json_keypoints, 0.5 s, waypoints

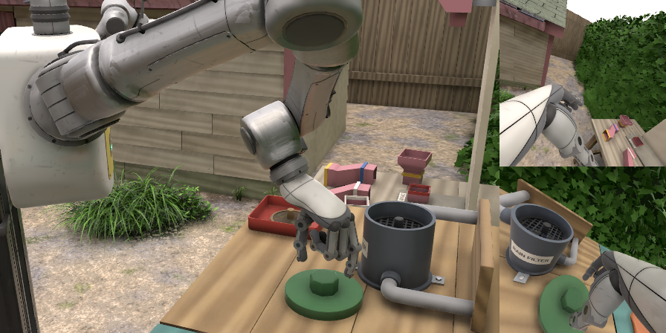R 445 -325 71, 0 0 -100, 57 -82 0, 46, tips 12 8 134, 16 93 136, 7 47 80, -11 43 71. L 403 540 289, 63 -53 -57, -60 -80 8, 104, tips 9 10 133, 25 -112 135, 7 -113 135, -11 -113 131. Base. Camera 95 -1065 535, 27 90 -35, 96 -29 -1
{"right": {"points": [445.5, -324.7, 190.6, 426.6, -297.5, 70.6, 464.1, -351.7, 70.5], "thumb": [11.6, 8.2, 134.2], "index": [16.2, 93.4, 135.6], "middle": [6.9, 47.2, 80.4], "ring": [-10.7, 43.5, 71.1]}, "left": {"points": [326.9, 603.3, 357.7, 365.6, 490.8, 294.0, 439.4, 589.6, 284.3], "thumb": [8.8, 9.9, 133.1], "index": [24.9, -112.5, 134.8], "middle": [6.5, -112.5, 135.3], "ring": [-11.4, -113.3, 131.3]}, "base": [0.0, 0.0, 0.000]}

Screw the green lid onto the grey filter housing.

{"right": {"points": [443.6, -325.0, 154.7, 430.4, -306.0, 34.8, 456.5, -343.7, 34.7], "thumb": [13.3, 21.3, 134.2], "index": [16.2, 76.3, 135.6], "middle": [6.9, 47.2, 80.5], "ring": [-10.7, 43.3, 70.5]}, "left": {"points": [327.0, 603.2, 357.7, 365.7, 490.6, 294.1, 439.5, 589.4, 284.3]}, "base": [0.1, 0.0, 0.000]}
